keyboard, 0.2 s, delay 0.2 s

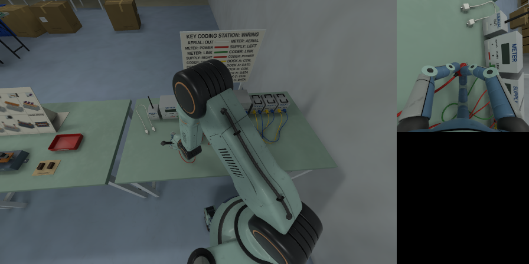R -152 693 416, -48 63 61, 50 -38 78, 7, tips 0 -15 145, 3 2 139, -14 8 145. Base. Head -11 56. Camera 767, 0 83 55, 100 0 0

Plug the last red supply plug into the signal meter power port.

> a11 f3 w53 i1 e11 x7
